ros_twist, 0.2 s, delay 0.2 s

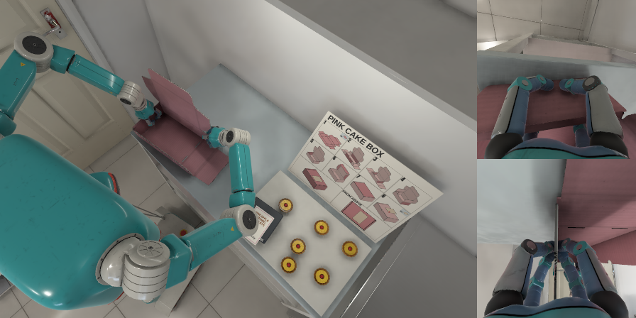R 518 -70 903, 5 71 -70, -68 54 50, 1, tips 0 -8 121, 7 0 122, 0 7 122, -8 0 122. L 478 198 877, 17 -1 -99, 75 65 12, 15, tips 0 15 120, 15 0 119, 0 -13 119, -13 0 119. Base. Camera 115 -464 1886, 36 22 -91, 53 -85 0

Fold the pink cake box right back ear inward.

right_twist: {linear: {x: 0.000, y: 0.000, z: 0.000}, angular: {x: 0.00, y: 0.00, z: 0.00}}
right_gripper: {position: 0.000}
right_thumb: {thumb_x: 0.000, thumb_y: 0.000, thumb_z: 0.000}
right_index: {index_x: 0.000, index_y: 0.000, index_z: 0.005}
right_middle: {middle_x: 0.000, middle_y: 0.000, middle_z: 0.005}
right_ring: {ring_x: 0.000, ring_y: 0.003, ring_z: 0.005}
left_twist: {linear: {x: 0.020, y: -0.010, z: 0.010}, angular: {x: 0.15, y: -0.82, z: -0.05}}
left_gripper: {position: 0.021}
left_thumb: {thumb_x: 0.000, thumb_y: 0.000, thumb_z: 0.000}
left_index: {index_x: 0.007, index_y: 0.000, index_z: 0.000}
left_middle: {middle_x: 0.000, middle_y: 0.000, middle_z: 0.000}
left_ring: {ring_x: -0.005, ring_y: 0.000, ring_z: 0.000}
cmd_vel: {linear: {x: 0.000, y: 0.000}, angular: {z: 0.00}}
